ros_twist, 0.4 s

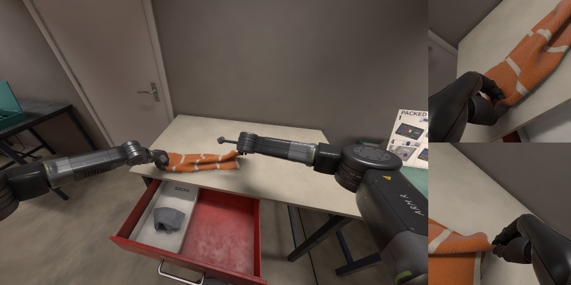R 633 -145 209, 16 -4 -99, 96 -23 17, 0, tips 15 45 125, 22 56 127, 5 42 123, -12 47 122, -28 49 109. L 569 241 169, 1 -1 -100, -97 23 -1, 2, tips 18 -43 123, 22 -61 124, 8 -59 127, -12 -53 122, -28 -56 109. Base. Camera 95 -1 712, 78 -1 -63, -2 -100 0

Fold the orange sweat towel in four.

right_twist: {linear: {x: -0.048, y: 0.056, z: 0.145}, angular: {x: 0.04, y: 0.21, z: 0.01}}
right_gripper: {position: 0.000}
right_thumb: {thumb_x: 0.000, thumb_y: 0.000, thumb_z: 0.000}
right_index: {index_x: 0.000, index_y: 0.000, index_z: 0.000}
right_middle: {middle_x: 0.000, middle_y: 0.000, middle_z: 0.000}
right_ring: {ring_x: 0.000, ring_y: 0.000, ring_z: 0.000}
right_little: {little_x: 0.000, little_y: 0.000, little_z: 0.000}
left_twist: {linear: {x: 0.000, y: 0.000, z: 0.000}, angular: {x: 0.00, y: 0.00, z: 0.00}}
left_gripper: {position: 0.000}
left_thumb: {thumb_x: 0.000, thumb_y: 0.000, thumb_z: 0.000}
left_index: {index_x: 0.000, index_y: 0.000, index_z: 0.000}
left_middle: {middle_x: 0.000, middle_y: 0.000, middle_z: 0.000}
left_ring: {ring_x: 0.000, ring_y: 0.000, ring_z: 0.000}
left_little: {little_x: 0.000, little_y: 0.000, little_z: 0.000}
cmd_vel: {linear: {x: 0.000, y: 0.000}, angular: {z: 0.000}}
